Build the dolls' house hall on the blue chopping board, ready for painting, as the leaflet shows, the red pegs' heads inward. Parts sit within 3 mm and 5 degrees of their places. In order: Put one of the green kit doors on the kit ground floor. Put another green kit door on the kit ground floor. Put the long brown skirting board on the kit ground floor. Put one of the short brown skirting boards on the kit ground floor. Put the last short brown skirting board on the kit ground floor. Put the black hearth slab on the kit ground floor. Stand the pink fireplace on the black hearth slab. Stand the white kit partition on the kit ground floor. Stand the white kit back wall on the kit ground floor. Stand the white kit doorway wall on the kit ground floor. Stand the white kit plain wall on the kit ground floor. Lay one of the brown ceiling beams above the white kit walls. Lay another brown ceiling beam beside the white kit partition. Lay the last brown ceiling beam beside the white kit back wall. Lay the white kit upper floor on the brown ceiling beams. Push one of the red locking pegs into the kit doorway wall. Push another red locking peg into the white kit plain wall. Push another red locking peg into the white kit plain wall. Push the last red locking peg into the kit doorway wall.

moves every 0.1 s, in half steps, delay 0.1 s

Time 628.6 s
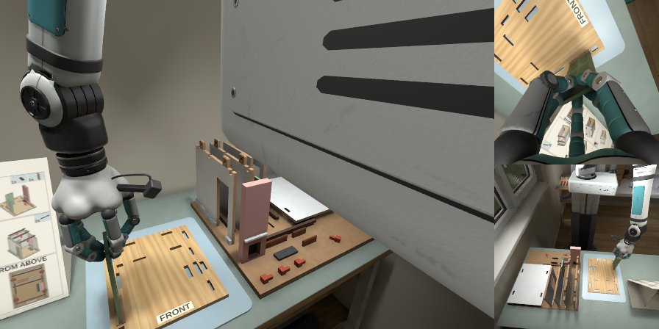C521 R442576336506600505415507448017t500487646i514494648m510516646r490516647l486494648e483423313

Rt500489500i511498499m507509500r493509500l489498499
Rt500491500i509498499l491498499
Ri505499500r497504500l495499500
Rm501501500r499500500
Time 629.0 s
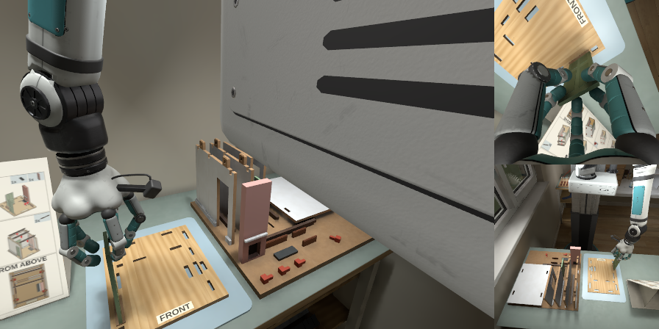C521 R442576336506600505415507448040t500474646i524492646m517524646r483524646l476492646e483423313

Rm499499500r500499500
Rm499498500r501498500
Rm499498500
Rr501498500
Rr501499500
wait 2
R502480500
